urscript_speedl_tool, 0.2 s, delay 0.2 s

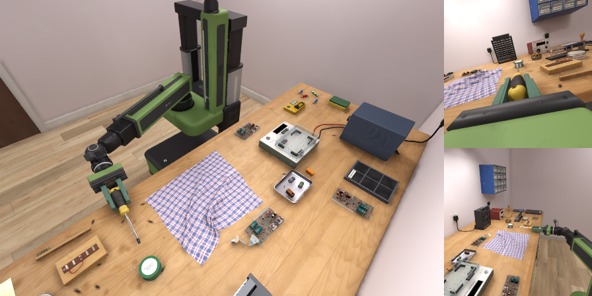R -309 617 365, 61 6 -79, -79 0 -61, 33. Camera 646, 2 70 71, 100 -3 0

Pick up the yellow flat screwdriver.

speedl(in_tool([0.052, 0.000, -0.008, 0.00, 0.00, 0.00]), a=5)
rq_move(201)
